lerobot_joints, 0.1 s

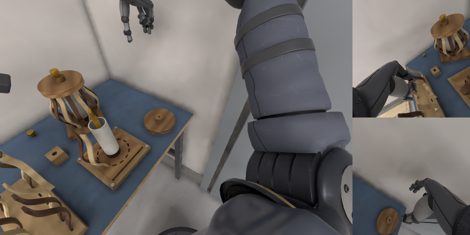R joints 129 26 -120 69 -91 102 -81, 625 -292 383, 0 0 -100, 34 -94 0, 72, tips 15 3 125, 24 90 126, 7 90 125, -10 40 66, -21 39 59. L joints 131 39 -114 125 76 -84 104, 488 155 277, 8 3 -100, -93 -35 -8, 0, tips 14 -39 124, 16 -53 126, 6 -45 62, -10 -43 56, -22 -41 51. Torso joints 658. Base. Camera 113 -49 569, 53 -42 -73, -62 -79 0
{"right_j1.pos": 129.5, "right_j2.pos": 26.4, "right_j3.pos": -120.4, "right_j4.pos": 68.5, "right_j5.pos": -91.0, "right_j6.pos": 101.8, "right_j7.pos": -81.4, "right_grip.pos": 75, "right_thumb_x.pos": 14.6, "right_thumb_y.pos": 3.3, "right_thumb_z.pos": 124.5, "right_index_x.pos": 24.1, "right_index_y.pos": 89.8, "right_index_z.pos": 125.6, "right_middle_x.pos": 6.7, "right_middle_y.pos": 90.1, "right_middle_z.pos": 125.3, "right_ring_x.pos": -9.8, "right_ring_y.pos": 40.1, "right_ring_z.pos": 66.1, "right_little_x.pos": -21.0, "right_little_y.pos": 38.5, "right_little_z.pos": 59.4, "left_j1.pos": 130.6, "left_j2.pos": 38.5, "left_j3.pos": -114.0, "left_j4.pos": 124.8, "left_j5.pos": 76.1, "left_j6.pos": -84.3, "left_j7.pos": 104.4, "left_grip.pos": 0, "left_thumb_x.pos": 14.2, "left_thumb_y.pos": -39.0, "left_thumb_z.pos": 124.1, "left_index_x.pos": 16.3, "left_index_y.pos": -52.9, "left_index_z.pos": 125.8, "left_middle_x.pos": 6.4, "left_middle_y.pos": -45.4, "left_middle_z.pos": 62.4, "left_ring_x.pos": -10.0, "left_ring_y.pos": -42.8, "left_ring_z.pos": 55.9, "left_little_x.pos": -21.7, "left_little_y.pos": -41.5, "left_little_z.pos": 50.9, "t1.pos": 658.2, "forward.pos": 0.0, "left.pos": 0.0, "turn_left.pos": 0.0}

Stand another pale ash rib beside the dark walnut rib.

{"right_j1.pos": 129.4, "right_j2.pos": 26.5, "right_j3.pos": -120.4, "right_j4.pos": 68.8, "right_j5.pos": -91.0, "right_j6.pos": 101.6, "right_j7.pos": -81.2, "right_grip.pos": 75, "right_thumb_x.pos": 14.6, "right_thumb_y.pos": 3.6, "right_thumb_z.pos": 124.5, "right_index_x.pos": 24.1, "right_index_y.pos": 90.0, "right_index_z.pos": 125.6, "right_middle_x.pos": 6.7, "right_middle_y.pos": 90.3, "right_middle_z.pos": 125.3, "right_ring_x.pos": -9.8, "right_ring_y.pos": 40.1, "right_ring_z.pos": 66.0, "right_little_x.pos": -20.6, "right_little_y.pos": 38.4, "right_little_z.pos": 58.7, "left_j1.pos": 129.1, "left_j2.pos": 29.1, "left_j3.pos": -114.0, "left_j4.pos": 118.6, "left_j5.pos": 81.2, "left_j6.pos": -91.4, "left_j7.pos": 117.9, "left_grip.pos": 0, "left_thumb_x.pos": 18.2, "left_thumb_y.pos": -58.0, "left_thumb_z.pos": 116.3, "left_index_x.pos": 20.4, "left_index_y.pos": -33.8, "left_index_z.pos": 117.7, "left_middle_x.pos": 6.4, "left_middle_y.pos": -44.6, "left_middle_z.pos": 62.4, "left_ring_x.pos": -10.1, "left_ring_y.pos": -43.1, "left_ring_z.pos": 55.7, "left_little_x.pos": -21.0, "left_little_y.pos": -40.6, "left_little_z.pos": 51.6, "t1.pos": 659.9, "forward.pos": 0.0, "left.pos": 0.0, "turn_left.pos": 0.0}
